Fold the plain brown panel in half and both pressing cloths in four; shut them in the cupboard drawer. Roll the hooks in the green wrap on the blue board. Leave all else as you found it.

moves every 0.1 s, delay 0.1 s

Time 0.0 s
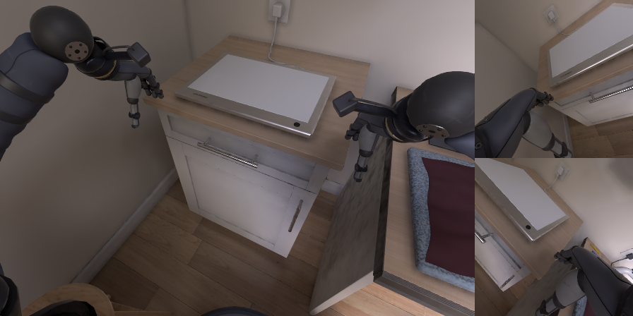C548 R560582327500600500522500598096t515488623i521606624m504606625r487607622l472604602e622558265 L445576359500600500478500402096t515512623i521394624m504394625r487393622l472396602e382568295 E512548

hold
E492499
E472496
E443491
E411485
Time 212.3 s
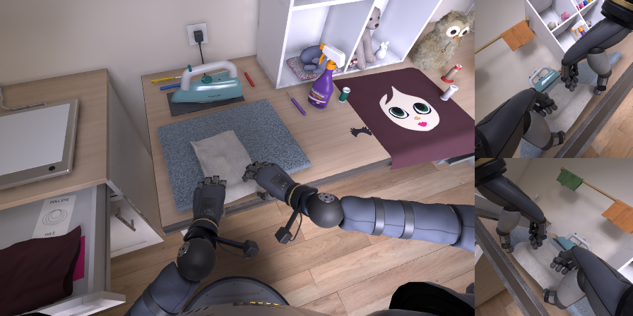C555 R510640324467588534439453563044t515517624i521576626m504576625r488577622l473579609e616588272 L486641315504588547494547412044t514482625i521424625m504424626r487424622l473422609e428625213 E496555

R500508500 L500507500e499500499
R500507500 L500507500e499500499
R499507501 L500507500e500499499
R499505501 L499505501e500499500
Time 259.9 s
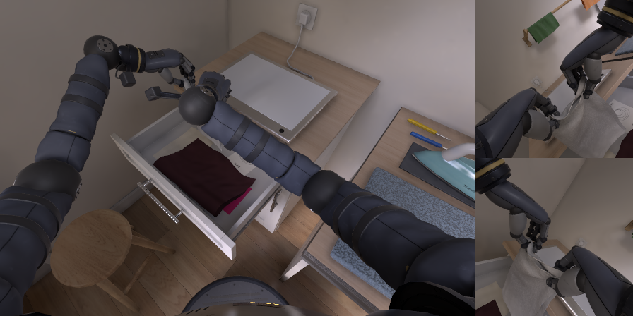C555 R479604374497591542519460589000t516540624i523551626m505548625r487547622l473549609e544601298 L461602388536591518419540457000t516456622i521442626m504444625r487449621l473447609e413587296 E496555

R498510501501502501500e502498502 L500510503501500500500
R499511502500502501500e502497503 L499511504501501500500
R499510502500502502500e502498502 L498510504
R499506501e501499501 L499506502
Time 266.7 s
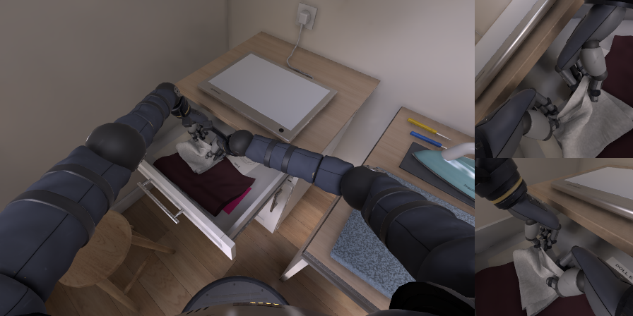C555 R473658365441580489510521597000t516541624i523552626m505548626r487547622l473549609e564599300 L461658383480597487417476450000t516456622i521443625m504445624r487449621l473447609e445575308 E496555

hold
R501500500501501499500t502524489i496483493m500494496r500501500l500501500 L500499501501500499500t502482493i499514495m500504498r500499500e490509496
R501500501503503498500t500515495i497491496m499498498r500503500l499503500 L500499501502500497500t500493498i499508497m500502499r500496500l499497500
R500499501504504498500t499497500i498504499m499510500r500510500l499511501 L499499499503500496500t499508502i500498500m500494501r501491500l500493500
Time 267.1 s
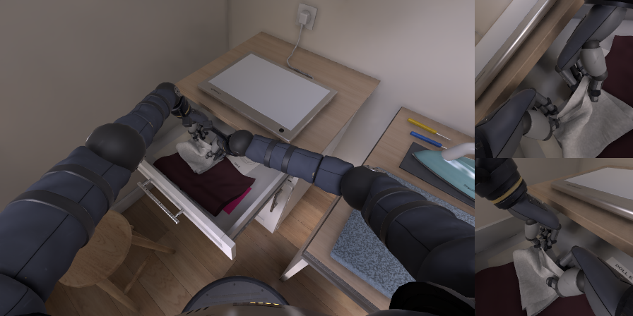C555 R473658365442581490511520597000t516541624i524552626m505548626r487547622l473549609e564599300 L461658383480597488417476450000t516456622i521443626m504445624r487449621l473447609e444576307 E496555

R500499500504505498500t499492500i498509500l500513500 L499498498503500495500t499510502i500497500m500495501r501493500l500492500
R502498501505506496500t499491501i498505498m500510500r501508500l501509500 L501498499504500493500t499516502i500492500m500491501r500490500l500489500
R504497503507508493500t499491501i499507499m500507500r500506500l500504500 L503496501505500490500t499508501i500496500m500497500r500495500l500495500
R504496504509510491500t500493501i500506500m500507500r500509500l500506500 L503496501507500488500t500508501i500494500m500494500r500492500l500493500
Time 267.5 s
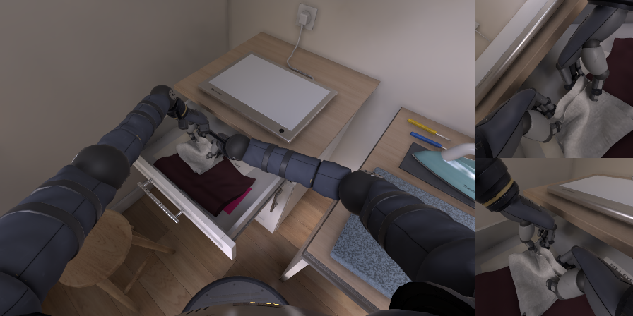C555 R474658366445583499519513597008t515535624i521559626m504558626r487557622l473561609e563601299 L461657384487599493415485449012t515466624i521439626m504439625r488440621l473437609e434585303 E496555

R504496503510511491500r500506500l500505500e489504498 L502496500507500488500t500501500i500498500m500499500r500498500l500498500
R505496503511510491500t500495500i500505501m500505500r500507500l500507500 L501494501507500489500t500504500i500496500m500496500r500496500l500496500
R505493504511508491500t500499500i500501500m500501500r500501500l500501500 L502489502507500489500t500499500i500501500m500501500r500501500l500501500
R506492504510506490500t500497500i500503500m500503500r500503500l500503500 L503487502506500489500t500503500i500498500m500497500r500497500l500497500
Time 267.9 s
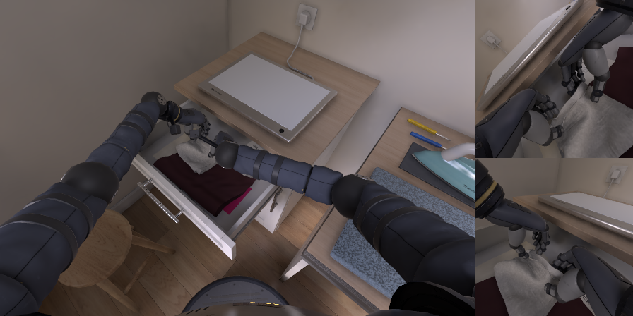C555 R477656368457588519534496594022t515528625i521566626m504565626r488565622l473568609e559603297 L463655384504600502414505448023t515472625i521434626m504434625r488434621l473432609e428592298 E496555

R506491504510506490500 L504488502506500490500
R505482500509503490500 L502482501505500491500
R505470496506499490500e506492507 L498473499504500493500
R505461493505496491500e511487511 L497465497504500494500
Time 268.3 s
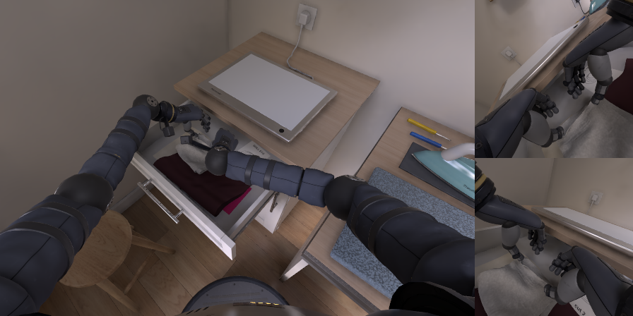C555 R479651370472590535539477589027t515526625i521568626m504568626r487568622l473570609e556603297 L465649385518598511416522450028t515475625i521432626m504432625r488431621l473429609e424596294 E496555

R505460492504495491500e511486511 L497464495504500494500
R506464488503494491500e514489508 L496467493503499494500
R510471483503492493500t500501500i500499500m500499500r500499500l500499500e521491505 L494473489502498496500r500501500
R513476479502491495500t500500499m500500499r500500499l500500499e526492502 L492477486502497497500
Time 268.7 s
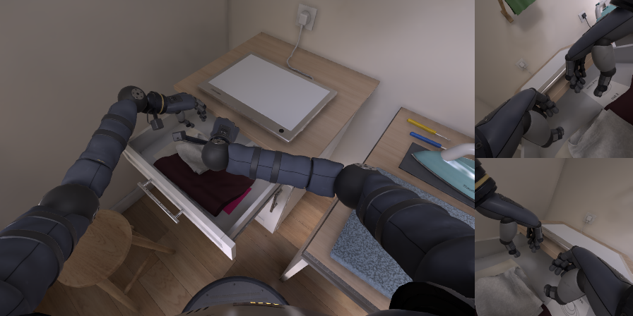C555 R482635366482590539529467590027t515526625i521569626m504568626r487568622l473570609e561598302 L463634384527595517419532451028t515475625i521432626m504432625r488431621l473429609e417598289 E496555

R514477478502491495500l500501500e526491501 L493477484502496497500
R513477477502491495500t500499500r500501500l500501500e525491501 L493477483502496497500
R513477477501490495500e525490501 L492477484502497497500
R513477478501490495500m500500501e524489501 L492477485501497497500
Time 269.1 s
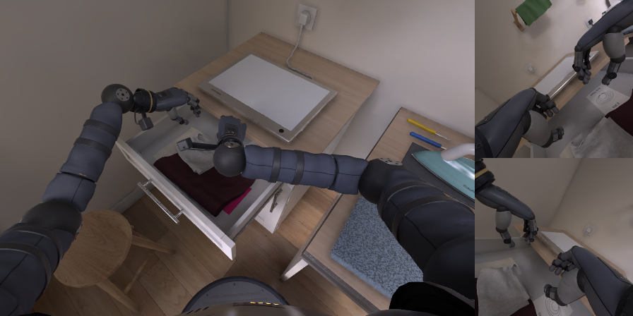C555 R488625357484590540514462591027t515526624i521568626m504568625r487568621l473571609e572594302 L460624378530593521423537447028t515475625i521432626m504432625r488432621l473429609e409602281 E496555

R513477478502491495500e523488500 L493477485501497497500
R510483484501493497500 L495484489501498497500
R505492493 L497492495
R501499499
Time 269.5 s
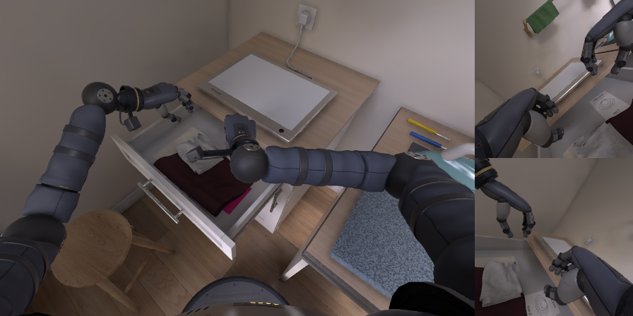C555 R493616348484590540500460591027t515525625i521568626m504568626r487569622l473571609e582590302 L457615372533591525427541445028t515475625i521432626m504432625r488432621l473429609e404603276 E496555

L500501501
hold
hold
L500499500
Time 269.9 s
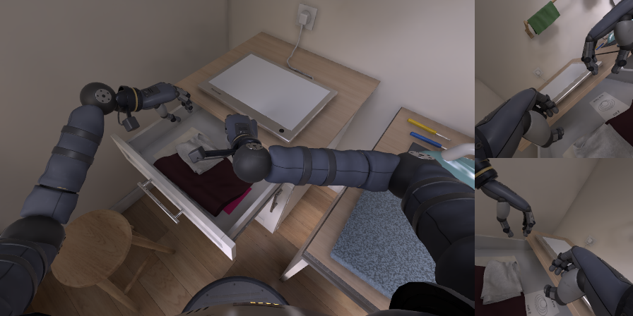C555 R493615348484591539499460592027t515525625i521568626m504568626r487569622l473571609e582589302 L457615372533591525427541445028t515475625i521432626m504432625r488432621l473429609e404603275 E496555

R500497500e499496501 L500496500e503499500
R500491500e499491501 L500491500e503493499
R500485500e499485500 L500485500e501486499
R500480499e499481500 L500479499e499480500
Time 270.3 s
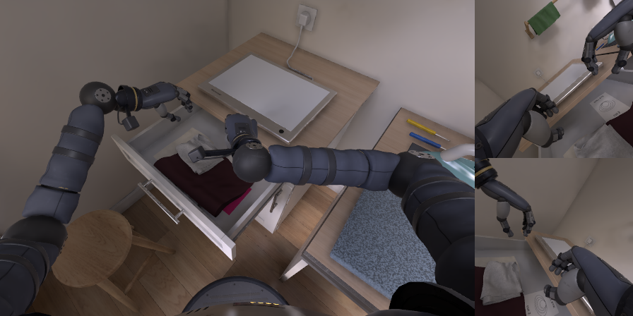C555 R493615348484591539499460592027t515525625i521568626m504568626r487569622l473571609e582589302 L457614371533591525427541445028t515475625i521432626m504432625r488432621l473429609e404604275 E496555

R500475499e499478501 L500475499e499478501
R500474500e499478501 L500474500e499478501
R500477500e499479501 L500477500e500479501
R500480500e499480500 L500481500e500480499
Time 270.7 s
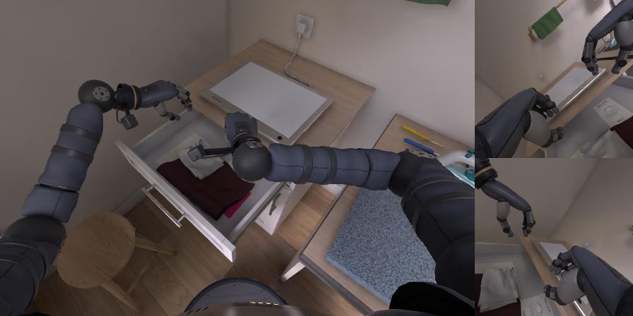C555 R493614348484591539499460592027t515525625i521568626m504568626r487569622l473571609e582589303 L457613372533591525427541445028t515475625i521432626m504432625r488432621l473429609e404603276 E496555

R500480500e499480500 L500481500e500480499
R500480500e500480500 L501480500e500480500
R500480500e500480500 L501480500e500480500
R500480500e500480500 L500480500e500480499
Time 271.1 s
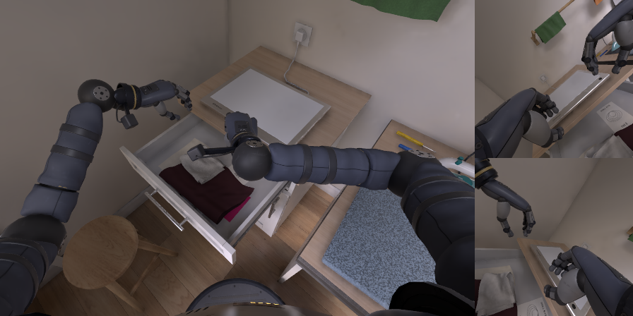C555 R493613348484591539499460592027t515525625i521568626m504568626r487569622l473571609e582589303 L457613372533591525427541445028t515475625i521432626m504432625r488432621l473429609e404603276 E496555

R500481500e500480500 L500481500e500480499
R500480500e500480500 L500480500e500480499
R500480500e500480500 L500480500e500480499
R500479500e500479500 L500478500e500480499
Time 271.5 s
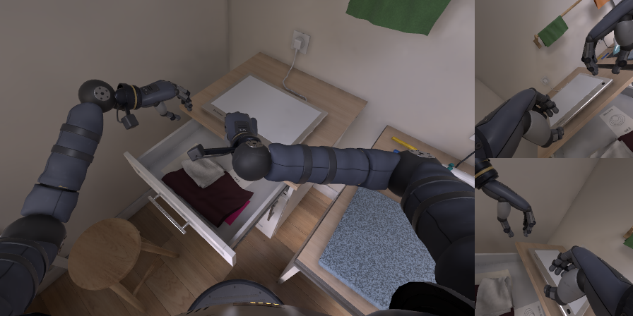C555 R493614348484591539499460592027t515525625i521568626m504568626r487569622l473571609e582589303 L457613372533591525427541445028t515475625i521432626m504432625r488432621l473429609e404603276 E496555

R500480500e500480500 L500480500e500480499
R500480500e500480500 L500480500e500480499
R500480500e500480500 L500481499e500480499
R500481500e500480500 L500481499e500480499
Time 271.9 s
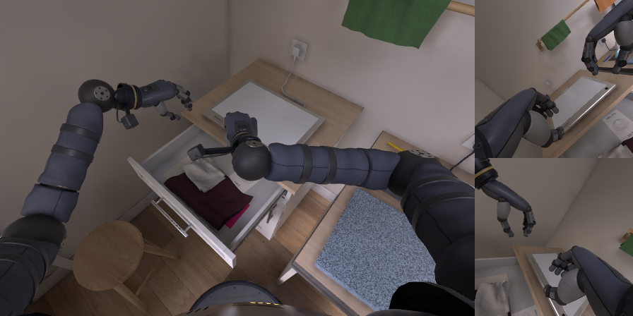C555 R493614348484591539499460592027t515525625i521568626m504568626r487569622l473571609e582589303 L457613372533591525427541445028t515475625i521432626m504432625r488432621l473429609e404603276 E496555

R501484499e500481499 L500484500e501481498
R501489499e500485499 L500489500e501485498
R500495500 L500495500
hold
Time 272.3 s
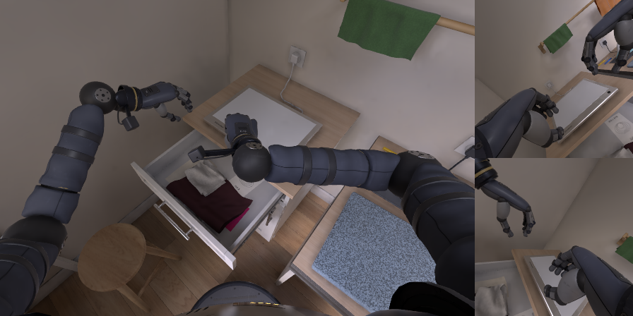C555 R493615348484591539499460592027t515525625i521568626m504568626r487569622l473571609e582589302 L457615372533591525427541445028t515475625i521432626m504432625r488432621l473429609e404604276 E496555

hold
hold
hold
hold
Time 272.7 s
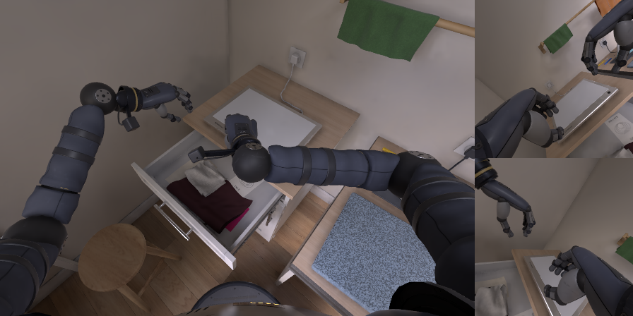C555 R493615348484591539499460592027t515525625i521568626m504568626r487569622l473571609e582589302 L457615372533591525427541445028t515475625i521432626m504432625r488432621l473429609e404604275 E496555

B494500506
L500499500 B483500517
B469499532
R499497494501500499500 L498496494501499500500 B457498544
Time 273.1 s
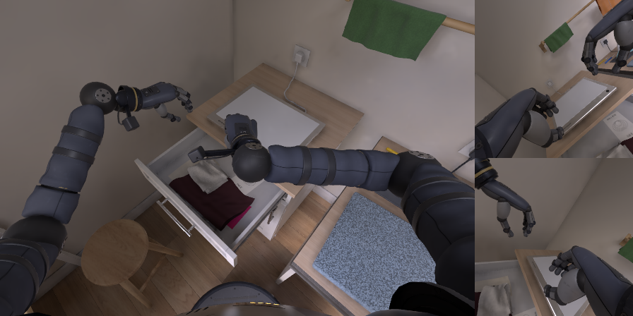C555 R493616347484591539499461592027t515525625i521568626m504568626r487569622l473571609e582589301 L457615371533591524427541445028t515475625i521432626m504432625r488432621l473429609e404603276 E496555

R498496493 B448497553
R498497494 B441497558
L500499498 B437497562
B436496563
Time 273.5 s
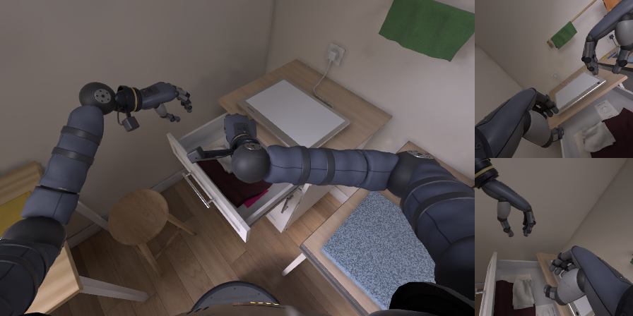C555 R493615348485591540499460592027t515525625i521568626m504568626r487569622l473571609e584589304 L457615372533591525428541445028t515475625i521432626m504432625r488432621l473429609e406604281 E496555

B439496562
B444497556
B452498547
L502500502 B462498538
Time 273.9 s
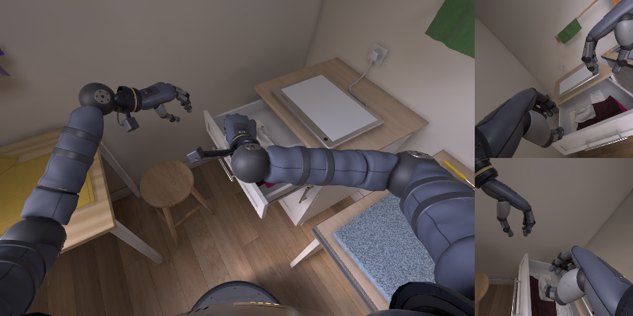C555 R493615348485590540499460591027t515525625i521568626m504568626r487569622l473571609e583589305 L457614372533591525428542445028t515475625i521432626m504432625r488432621l473429609e405604280 E496555

B474499526
R502501504 L502502504 B487499511
R502501504 L503502505 B497500499
R502502504 B501500492
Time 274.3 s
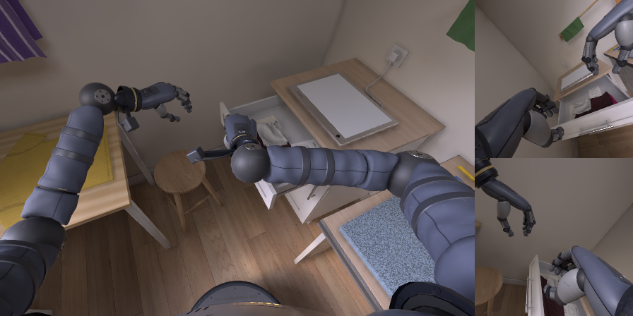C555 R493615348485590540499459591027t515525625i521568626m504568626r487569622l473571609e582589304 L457614372533591526428542445028t515475625i521432626m504432625r488432621l473429609e404604276 E496555

B501500485
L500500499 B500500477
R501498497 L501498497 B499500470
L501499498500501500500 B499499462
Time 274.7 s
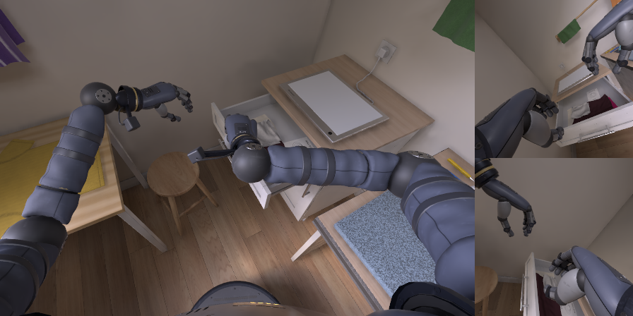C555 R493615348485591540499460592027t515525625i521568626m504568626r487569622l473571609e581589303 L457615372533591525428541445028t515475625i521432626m504432625r488432621l473429609e404604274 E496555

B500499455
R501501502 L501500502 B500499448
B500500443
L501500500 B500500438
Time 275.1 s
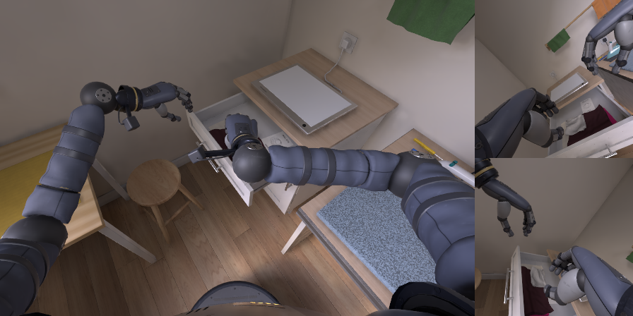C555 R493615348485591539499460592027t515525625i521568626m504568626r487569622l473571609e580589304 L458615372533591525427541445028t515475625i521432626m504432625r488432621l473429609e403604273 E496555

R501499498 L502499498 B500500433
B500500428
B500500424
B500500421
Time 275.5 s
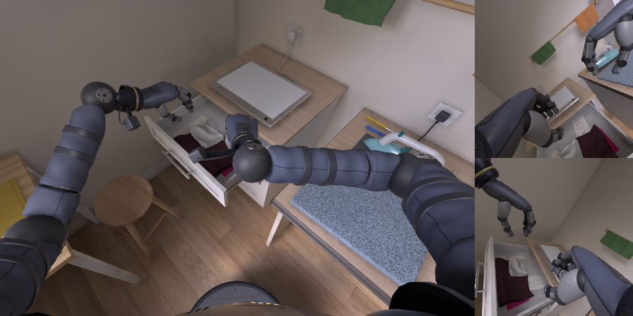C555 R494615348485591540499460592027t515525625i521568626m504568626r487569622l473571609e580589305 L458614372533591525427541445028t515475625i521432626m504432625r488432621l473429609e403604273 E496555

B500500418
B500500416
R501499499 B500499415
B500499415
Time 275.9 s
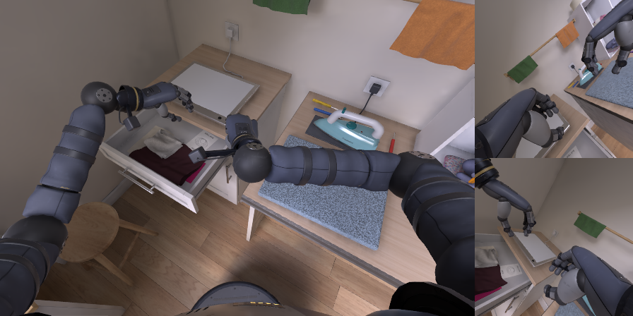C555 R494615348485591539499460592027t515525625i521568626m504568626r487569622l473571609e580589305 L458615372533591525427541445028t515475625i521432626m504432625r488432621l473429609e403604273 E496555

B499499415
L500500500 B499499416
B500499417
B500499420
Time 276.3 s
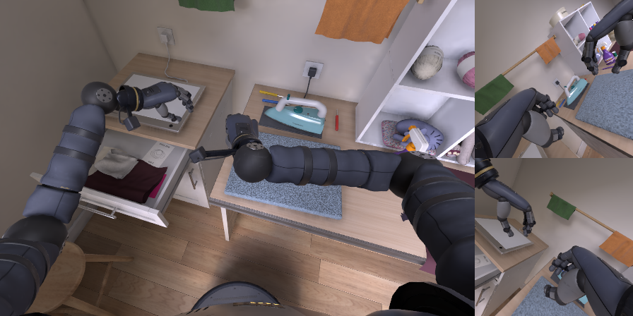C555 R494615348485591539499460592027t515525625i521568626m504568626r487569622l473571609e580589305 L458615372533591525427541445028t515475625i521432626m504432625r488432621l473429609e403604273 E496555

B500499423
B499499426
B499499430
B499499436
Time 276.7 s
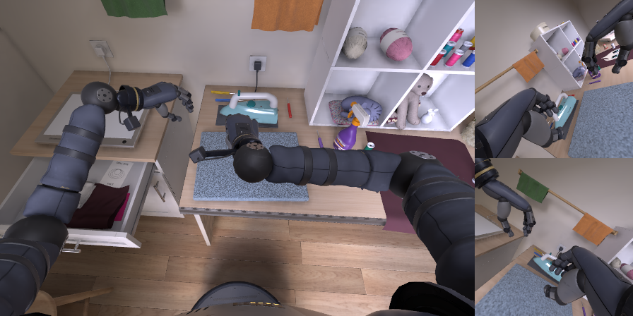C555 R494615348484591539499460592027t515525625i521568626m504568626r487569622l473571609e580589304 L458615372533591525427541445028t515475625i521432626m504432625r488432621l473429609e403604273 E496555

B500499441
R499500500 B500499447
L499500500 B500499453
B499499460
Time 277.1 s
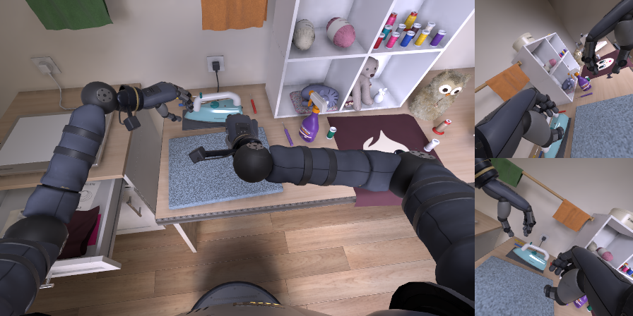C555 R494615348484591539499460592027t515525625i521568626m504568626r487569622l473571609e582589302 L458615372533591525427541445028t515475625i521432626m504432625r488432621l473429609e404604276 E496555

R499500499 B499499467
L499499499 B499499474
L498500499 B500499481
R499500501 B500499489
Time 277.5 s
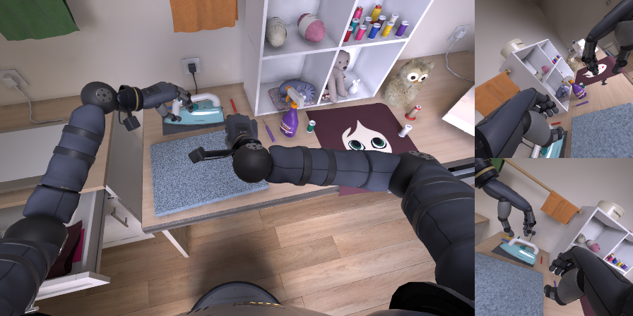C555 R493615348484590540499460592027t515525625i521568626m504568626r487569622l473571609e581589303 L458614372533591525427541445028t515475625i521432626m504432625r488432621l473429609e404604275 E496555

R498500501 B502499496
L499500500 B510499500
B524499502
B539500507
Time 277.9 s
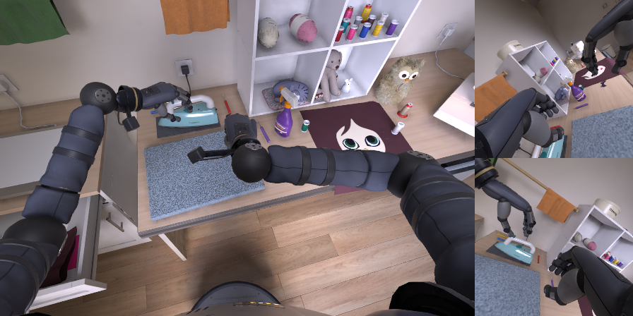C555 R493615349485590540499459591027t515525625i521568626m504568626r487569622l473571609e582590303 L457614372533591525427542445028t515475625i521432626m504432625r488432621l473429609e404604276 E496555

B551500512
B557501510
B557501509
B552501509
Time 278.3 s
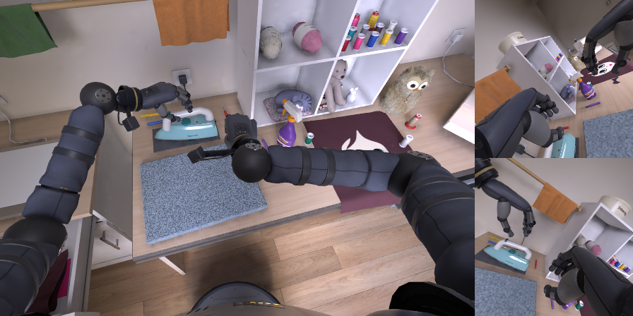C555 R493615348485591539499460592027t515525625i521568626m504568626r487569622l473571609e582589298 L457615371533591525427541445028t515475625i521432626m504432625r488432621l473429609e405604272 E496555

B542501507
L501497496 B529501507
B514501506
hold
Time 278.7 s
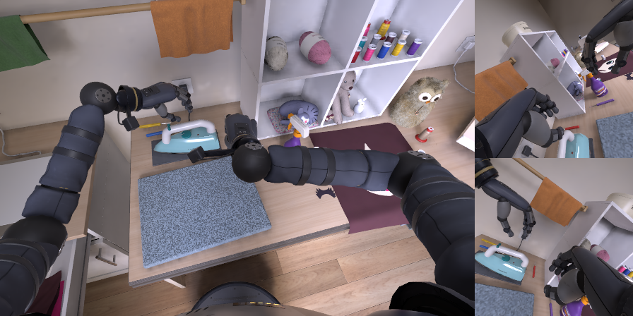C555 R493616348484591539499460592027t515525625i521568626m504568626r487569622l473571609e582589300 L457615371533591524427541445028t515475625i521432626m504432625r488432621l473429609e404604274 E496555

hold
hold
hold
hold
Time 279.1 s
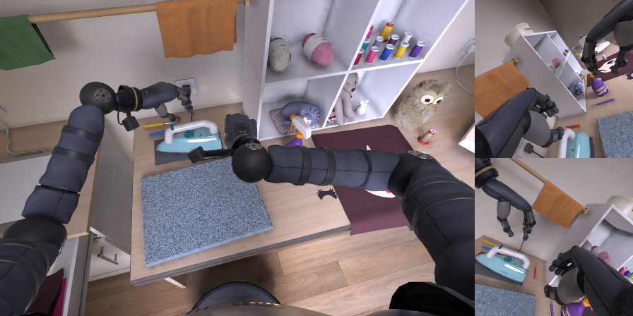C555 R493615348485590540499460591027t515525625i521568626m504568626r487569622l473571609e582589303 L457614372533591525427542445028t515475625i521432626m504432625r488432621l473429609e404604277 E496555

hold
hold
hold
hold
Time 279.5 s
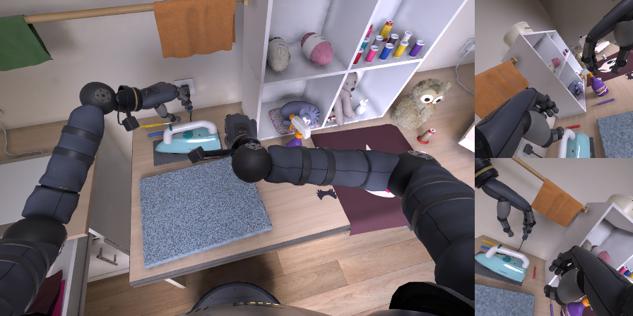C555 R493615348485591540499460592027t515525625i521568626m504568626r487569622l473571609e582589302 L457615372533591525427541445028t515475625i521432626m504432625r488432621l473429609e404604276 E496555

B500500500 E500499
E502486
E506459
E510428
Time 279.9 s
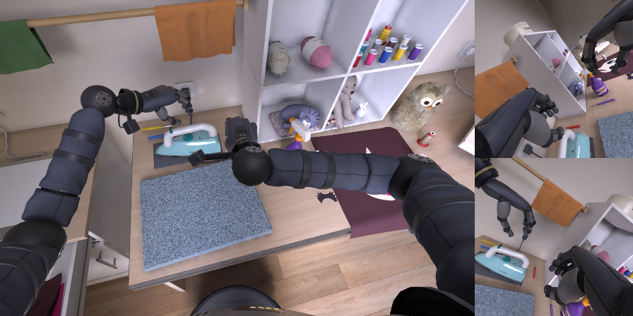C552 R494616347485591540500460592027t515525625i521568626m504568626r487569622l473571609e582590300 L458616371533591524427541446028t515475625i521432626m504432625r488432621l473429609e404605275 E496552

E513407
E513407
E510429
hold
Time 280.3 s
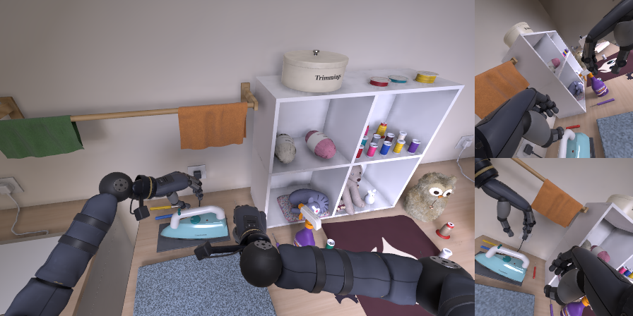C533 R500624342487591540504460591027t515525625i521568626m504568626r487569622l473571609e586599292 L465624368535591523424541450028t515475625i521432626m504432625r488432621l473429609e407613275 E499533

hold
hold
hold
hold
hold
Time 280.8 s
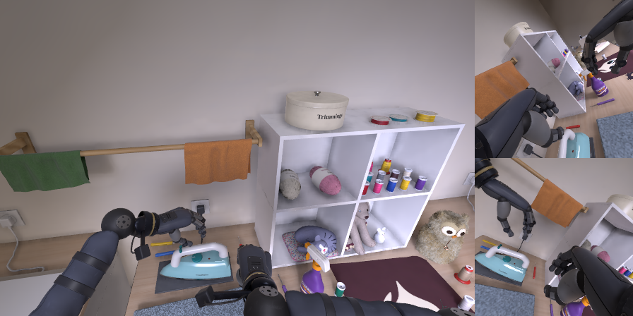C527 R502627341487591541505460591027t515525625i521568626m504568626r487569622l473571609e587601289 L468626368535591522423541451028t515475625i521432626m504432625r488432621l473429609e408616276 E500527

hold
R503487510501498499500 L500487502500494500500
R506475521502496498500 L500475505500487500500
R508469525502495498500 L501469506500485500500
R508469524502495498500e508476509 L501470506500485500500
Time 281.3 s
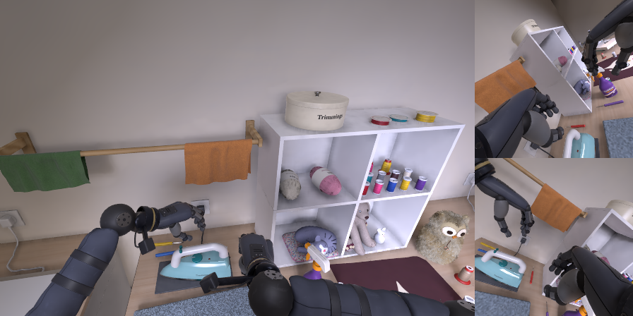C527 R503621347488590542501458591027t515525625i521568626m504568626r487569622l473571609e588598291 L468620369532591526430541442028t515475625i521432626m504432625r488432621l473429609e407615276 E500527

R508469525502496498500 L501470506500485500500
R507469525502496498500 L501470506500484500500
R507469525502495498500 L501470506500484501500
R508469525502495498500 L501470506500485501500
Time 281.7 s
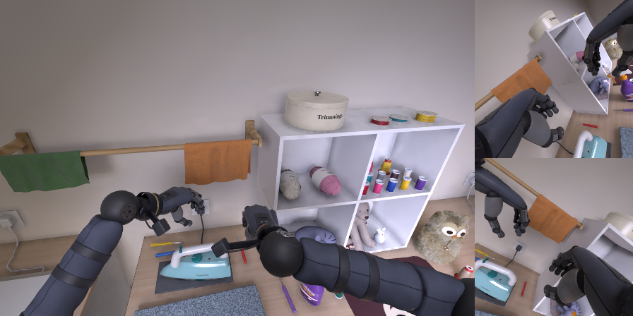C527 R506607358488589543494456590027t515525625i521568626m504568626r487569622l473571609e592589294 L467607372525591533445541427028t515475625i521432626m504432625r488432621l473429609e408613279 E500527

R508470525503496499500e506479505 L501470506500485500500
R507470525503496499500 L501470507500485500500
R504471525502496498500 L501471510499488500500
R501472525 L501471513499491500500
